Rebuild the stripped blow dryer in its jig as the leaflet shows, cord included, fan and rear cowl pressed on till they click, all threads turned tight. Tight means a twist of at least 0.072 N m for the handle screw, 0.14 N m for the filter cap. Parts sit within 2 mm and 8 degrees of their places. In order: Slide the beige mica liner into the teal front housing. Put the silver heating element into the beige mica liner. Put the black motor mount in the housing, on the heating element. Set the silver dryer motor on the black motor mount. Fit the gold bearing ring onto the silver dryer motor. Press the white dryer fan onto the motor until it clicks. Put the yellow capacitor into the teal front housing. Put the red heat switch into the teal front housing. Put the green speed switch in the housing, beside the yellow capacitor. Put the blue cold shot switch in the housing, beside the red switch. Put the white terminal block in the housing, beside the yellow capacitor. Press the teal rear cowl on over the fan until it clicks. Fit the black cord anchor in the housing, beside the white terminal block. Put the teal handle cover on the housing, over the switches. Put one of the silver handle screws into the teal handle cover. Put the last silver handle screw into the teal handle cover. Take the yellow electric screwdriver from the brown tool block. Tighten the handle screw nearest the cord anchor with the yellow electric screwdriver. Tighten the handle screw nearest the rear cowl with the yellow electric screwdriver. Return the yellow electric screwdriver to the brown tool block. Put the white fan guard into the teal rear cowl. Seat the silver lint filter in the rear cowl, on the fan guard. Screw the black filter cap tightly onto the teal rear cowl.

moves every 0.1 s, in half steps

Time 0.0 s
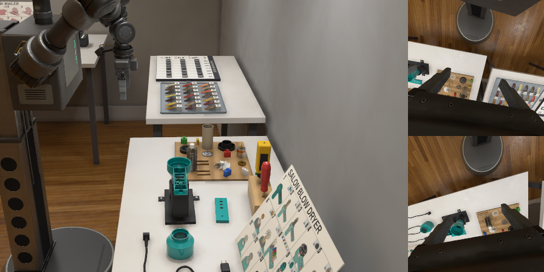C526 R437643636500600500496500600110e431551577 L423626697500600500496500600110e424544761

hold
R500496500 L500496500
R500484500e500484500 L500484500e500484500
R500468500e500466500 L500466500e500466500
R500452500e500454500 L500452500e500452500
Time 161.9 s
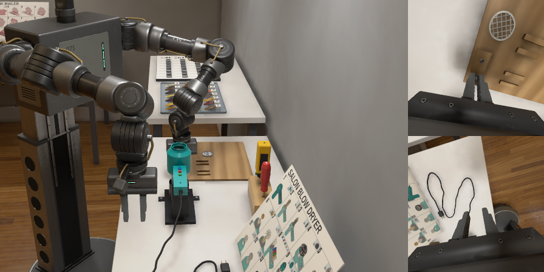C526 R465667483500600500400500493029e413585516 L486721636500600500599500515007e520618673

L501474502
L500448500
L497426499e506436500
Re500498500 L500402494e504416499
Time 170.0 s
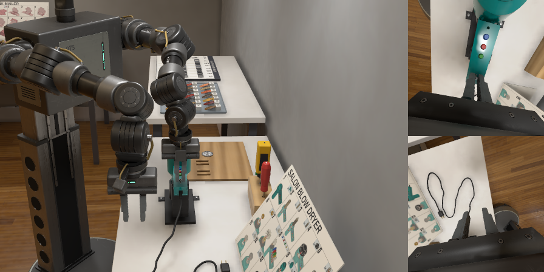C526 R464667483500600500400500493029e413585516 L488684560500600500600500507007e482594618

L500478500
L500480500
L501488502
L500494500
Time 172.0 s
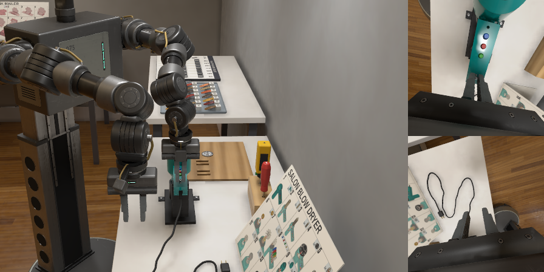C526 R464667483500600500400500493029e413585516 L489684559500600500600500507007e481595618

L499502503
L499504503
L498504501
hold
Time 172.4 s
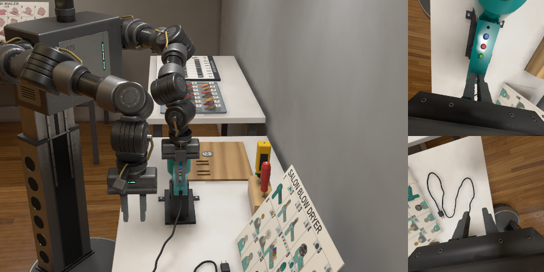C526 R464667483500600500400500493029e413585516 L488684560500600500600500508007e482595618

L500504500501500502500
hold
hold
hold
L500494500e501488502
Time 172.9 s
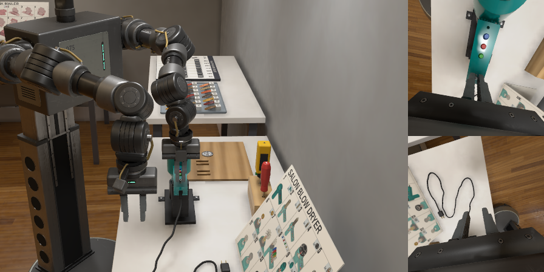C526 R464667483500600500400500493029e413585516 L489684560499600500600500508007e482595618

L500484500
L500478500
L498482501
L498488501
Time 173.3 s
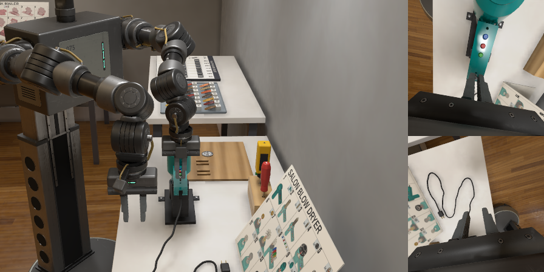C526 R465667483500600500400500493029e413585516 L488681559500600500600500508007e481592618

hold
L500498500
hold
hold
L501508502
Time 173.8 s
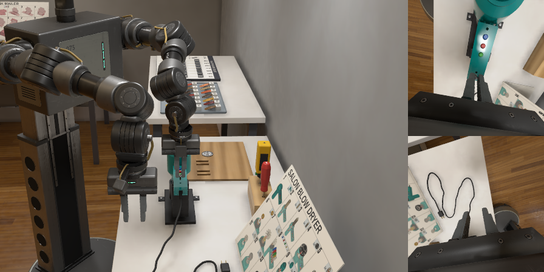C526 R465667483500600500400500493029e413585516 L488681559499600501600501508007e481592618

L501516502497500499500
L503518501
L504514501
L503506501
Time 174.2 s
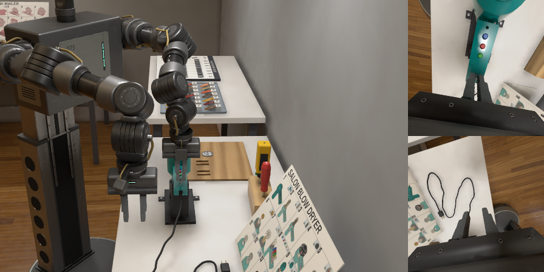C526 R465667483500600500400500493029e413585516 L489684560500600499600500508007e482593619

L499502503
L496502501
L496502499
L499502498
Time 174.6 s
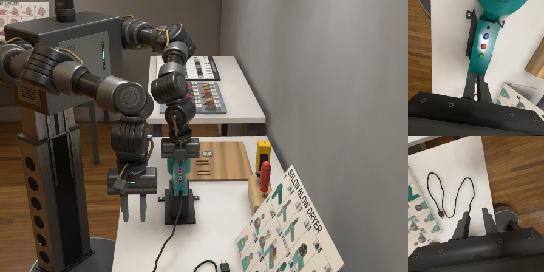C526 R465667483500600500400500493029e413585516 L488684560500600499600500508007e482594619

L501500497
L502502499
L503504501
L501504504
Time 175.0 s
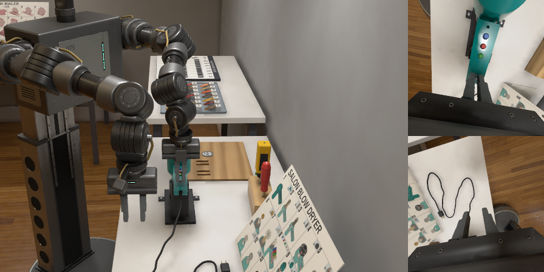C526 R464667483500600500400500493029e413585516 L489684559500600499600500508007e482594619

L499502504
L499504503
L500504500
hold
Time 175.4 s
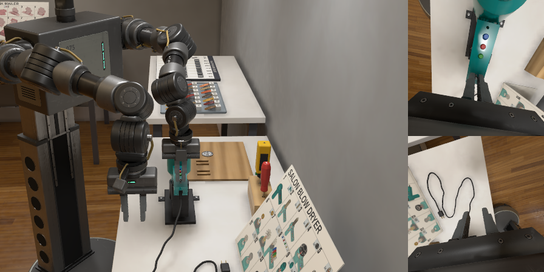C526 R464667483500600500400500493029e413585516 L489684560500600499600500508007e483594619

hold
L500494500
L500484500
L500478500
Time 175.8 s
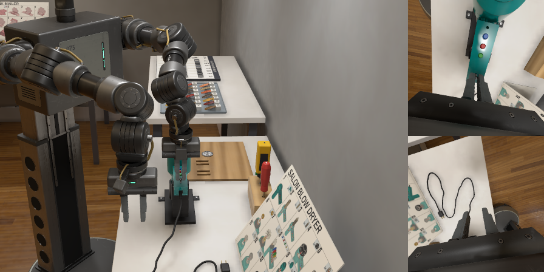C526 R465667483500600500400500493029e413585516 L489683560500600499600500508007e483593619

L498480501
L498488501
hold
hold
hold
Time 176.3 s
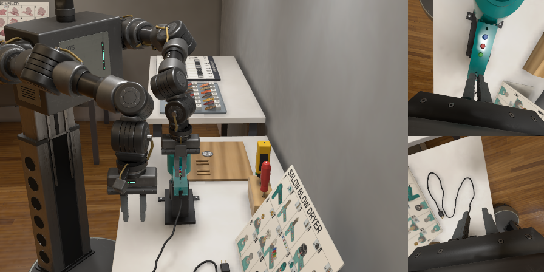C526 R465667483500600500400500493029e413585516 L489681560500600499600500508007e482592619

hold
hold
L500508500502500499500
L502516499
L503518501
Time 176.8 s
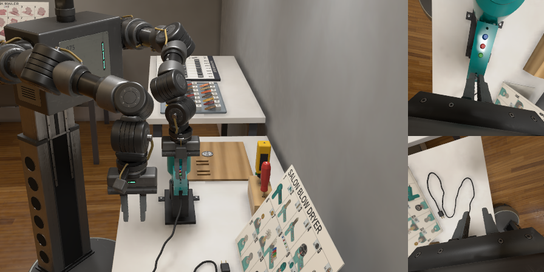C526 R464667483500600500400500493029e413585516 L489683560500600500600500508007e481593618

L504512501
L501506502
L497502503
L494502502
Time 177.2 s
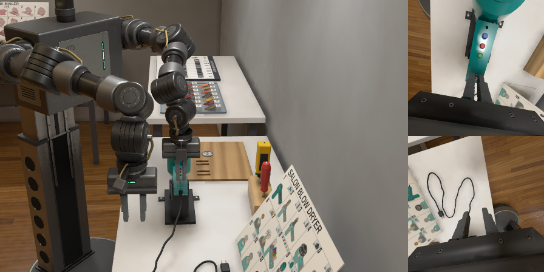C526 R464667483500600500400500493029e413585516 L489684560500600500600500508007e482594618

L496502499
L501502496
hold
L504502499
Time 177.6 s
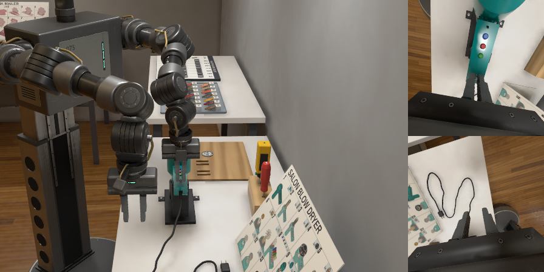C526 R465667483500600500400500493029e413585516 L489684559500600500600500508007e481594618

L503504503
L501504504
L498502505
L497504503
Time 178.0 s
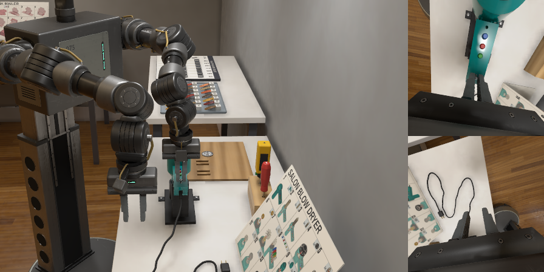C526 R464667483500600500400500493029e413585516 L489684560500600500600500508007e482594618

L498504501
L499504498
hold
hold
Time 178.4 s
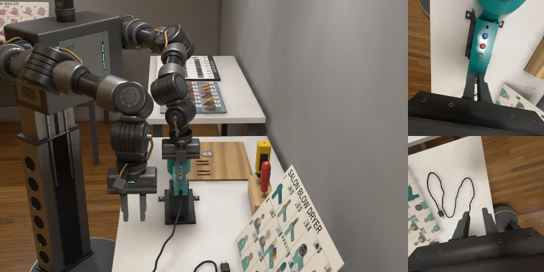C526 R464667483500600500400500493029e413585516 L489684560500600500600500508007e481595618

L499494498
L500484500
L500478500
L498480501
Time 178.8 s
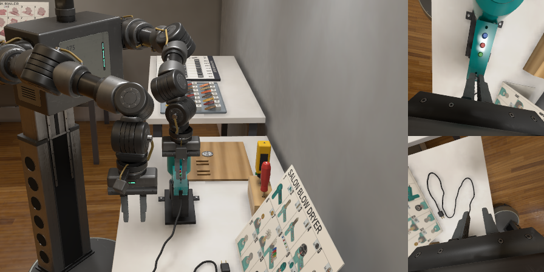C526 R465667483500600500400500493029e413585516 L489682559500600500600500508007e482593618

hold
L501494502
hold
hold
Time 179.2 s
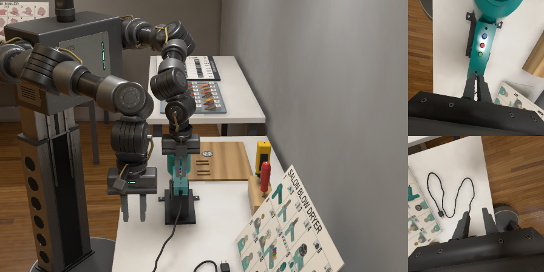C526 R465667483500600500400500493029e413585516 L489680560500600500600500508007e482592619

L500500500
hold
hold
L499510503
L499518503
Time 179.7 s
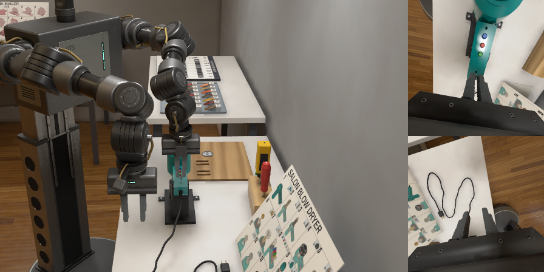C526 R464667483500600500400500493029e413585516 L489681560500600500600500508007e482592619

L501520502
L503512501
L501506502
hold
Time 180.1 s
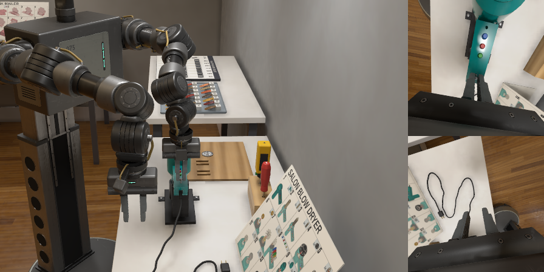C526 R465667483500600500400500493029e413585516 L489684560500600500600500508007e482594619

L498500501
L497500499
hold
L499500498
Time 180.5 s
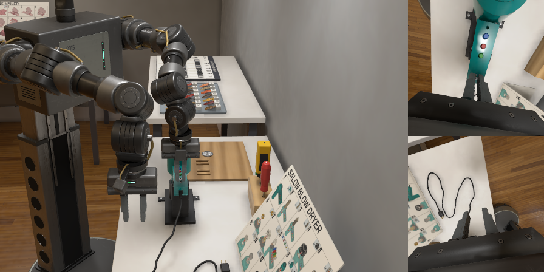C526 R465667483500600500400500493029e413585516 L489684560500600500600500508007e482594618

L502502499
L503504501
L501504502
L499502503
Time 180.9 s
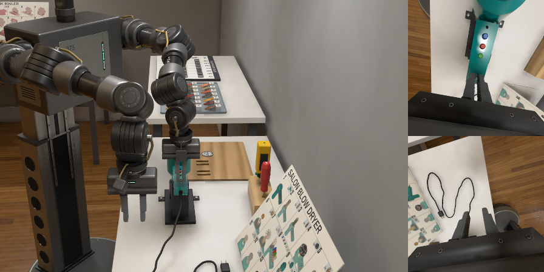C526 R464667483500600500400500493029e413585516 L489684560500600500600500508007e482595618

L499504503
hold
L500504500
hold
hold
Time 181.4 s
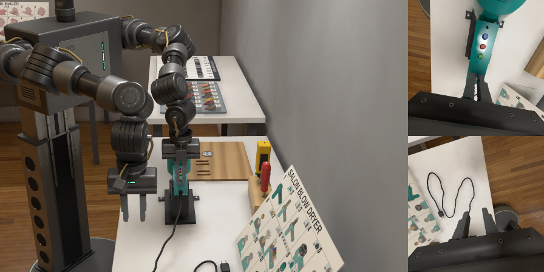C526 R464667483500600500400500493029e413585516 L489684560500600500600500508007e482595618

L500494500
L500486500
L500480500
L499480503
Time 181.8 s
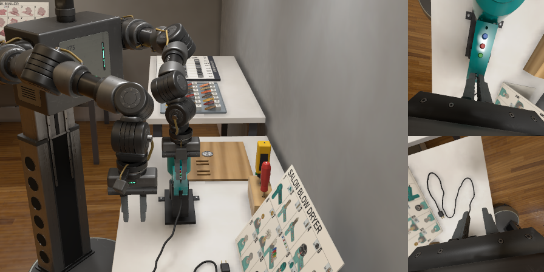C526 R465667483500600500400500493029e413585516 L489682560500600500600500508007e482593619

hold
L500494500e498488501
hold
hold
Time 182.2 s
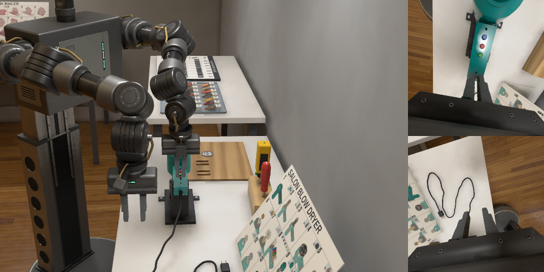C526 R465667483500600500400500493029e413585516 L489681560500600500600500508007e482591619

R500500500
hold
hold
L501506502
L501514502
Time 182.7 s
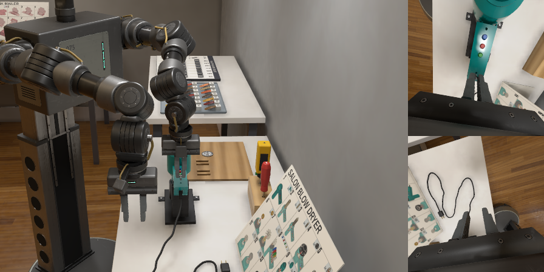C526 R465667483500600500400500493029e413585516 L489681560500600500600500508007e482591619

L501516502
L501512502
L501506502
L499504503
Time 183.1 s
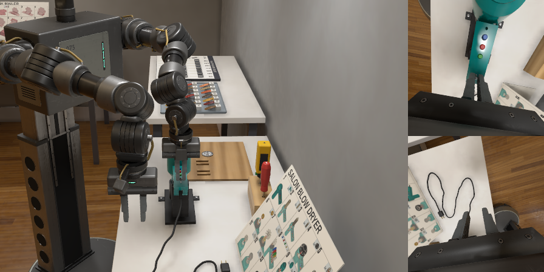C526 R465667483500600500400500493029e413585516 L489684560500600500600500508007e482593619

hold
hold
L498502501499500503500
hold
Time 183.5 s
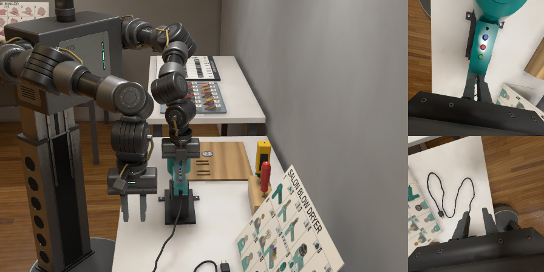C526 R465667483500600500400500493029e413585516 L488684560499600500600501508007e483593619

hold
L501502502
L500502500
hold
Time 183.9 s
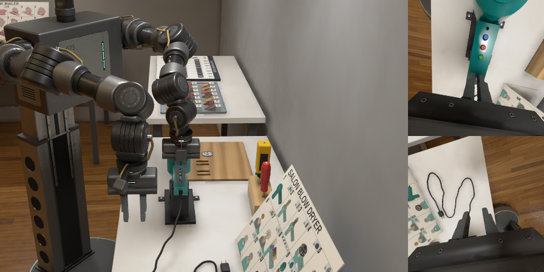C526 R465667483500600500400500493029e413585516 L488685560499600500600501508007e483594619

hold
L501500502
hold
L500502500
hold
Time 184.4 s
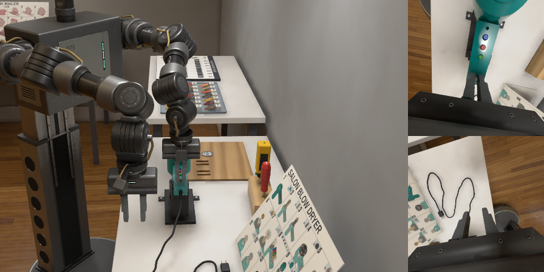C526 R465667483500600500400500493029e413585516 L489685560499600500600501508007e483594619

hold
hold
L501502502
L501504502500500500511
hold
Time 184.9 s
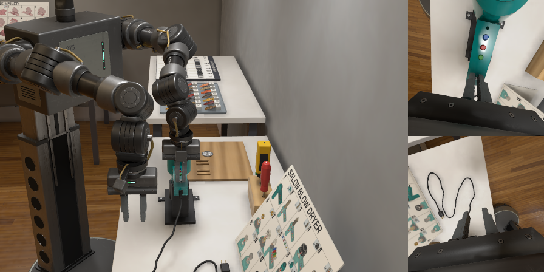C526 R465667483500600500400500493029e413585516 L489685560499600500600501508008e483594619

L500502500
hold
L498496501
L499470504
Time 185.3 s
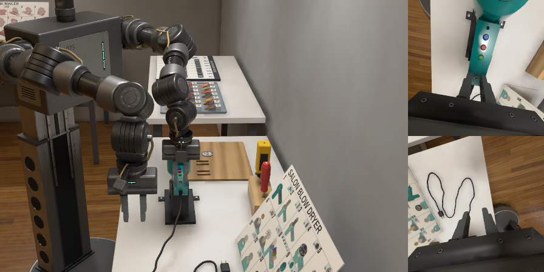C526 R465667483500600500400500493029e413585516 L488685560499600500600501508018e483594619

L500444513
L499430543500498500500
L496434576500498500504
L497452603e579446588
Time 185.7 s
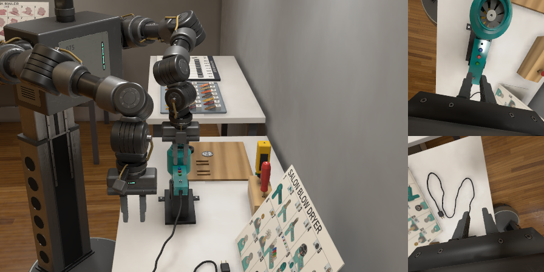C526 R464667483500600500400500493029e413585516 L488673570500600500600500509018e490585627

L498472618500498500500e577460593
L496486623502496499500e571474595
L494488624e565480596
L494490624501496502500e559486598
